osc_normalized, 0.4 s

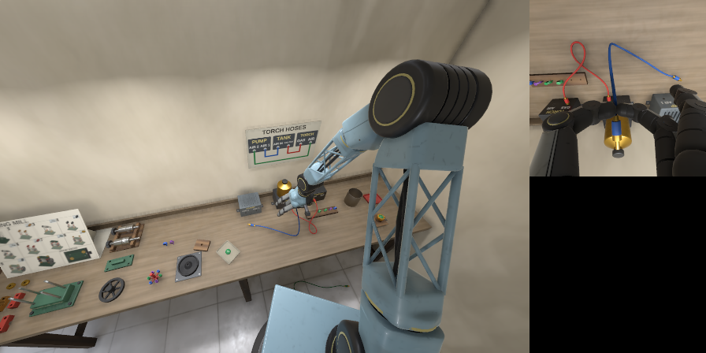R 606 212 1017, 19 13 -97, -40 91 4, 0, tips 0 -14 158, 30 95 176, 0 6 162, -30 94 177. Base. Head 15 45. Camera 19 225 1813, 68 19 -71, 27 -96 0

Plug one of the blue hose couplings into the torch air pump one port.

[0.073, 0.016, -0.583, -0.022, 0.125, 0.122, 1.00, 0.000, 0.000, 0.000, 0.000, 0.000, 0.000, 0.000, 0.000, 0.000, 0.000, 0.000, 0.000, 0.000, 0.000, 0.000, 0.000, 0.000]
